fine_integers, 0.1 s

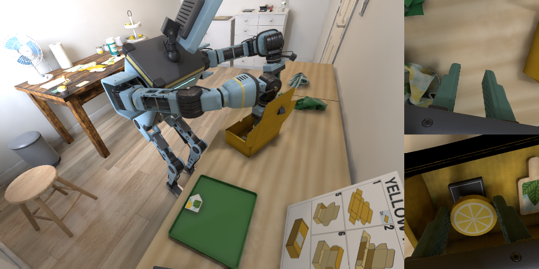R 583 88 54, 1 -1 -100, -16 -99 1, 54. L 535 300 150, 26 -4 -96, -15 -99 0, 28. Base. Camera 836 -554 594, -53 54 -66, 75 66 -7
58269,8797,5420,31193,-2553,99,5372,53508,29972,15027,30873,-2294,4197,2842,0,0,0

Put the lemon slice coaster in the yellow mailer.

58335,8719,3491,31194,-2539,128,4376,53486,29982,15024,30869,-2289,4202,2842,-3,-4,1
